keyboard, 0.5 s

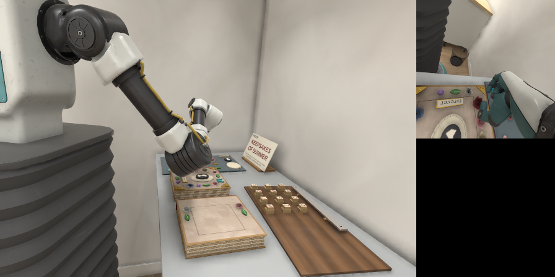R -85 303 868, 0 100 0, -94 0 34, 11, tips 17 28 107, 18 66 108, 6 43 74, -10 41 66, -22 39 59. Base. Camera 398, 1 23 97, 100 -5 0

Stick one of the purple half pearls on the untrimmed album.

> w1 B 2 0 7.7
